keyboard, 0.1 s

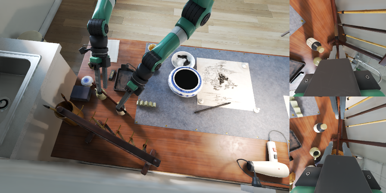R -181 636 324, -4 76 -65, -43 -60 -67, 32. L -100 665 249, -55 68 -48, -34 -71 -61, 8. Base. Camera 868, 1 91 40, 100 -1 0

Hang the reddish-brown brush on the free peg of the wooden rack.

R> f3 s2 L> x8
